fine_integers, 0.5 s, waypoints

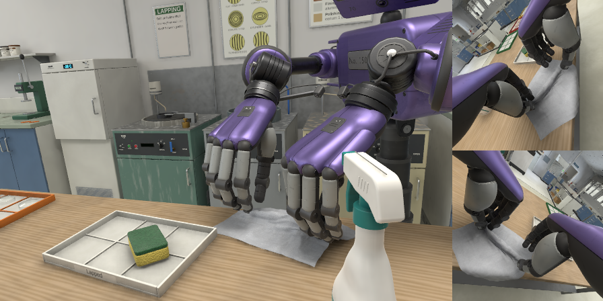R 696 467 59, 4 7 -100, 69 72 8, 43, tips 27 47 218, 37 116 219, 7 116 219, -22 117 212, -48 120 191. L 589 598 46, 0 0 -100, -97 -23 0, 0, tips 26 -72 218, 37 -94 220, 7 -89 220, -22 -88 213, -49 -92 191. Camera 825 1170 373, -10 -96 -26, -99 13 -7
69568,46681,5895,11635,29042,1323,4289,2652,4706,21759,3678,11598,21926,685,11632,21938,-2170,11661,21248,-4769,12048,19143,58874,59799,4583,24665,-19418,-6,0,2622,-7210,21753,3715,-9402,22022,725,-8865,21951,-2171,-8828,21258,-4861,-9205,19132

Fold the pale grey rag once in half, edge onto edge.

68359,45762,5573,11830,29149,300,4210,2638,4726,21751,3675,11603,21924,688,11636,21935,-2167,11665,21245,-4770,12065,19145,58960,59832,4545,24702,-19383,51,0,3075,-10980,20119,3492,-7162,21122,807,-7825,21449,-2171,-8846,21257,-4858,-9199,19133
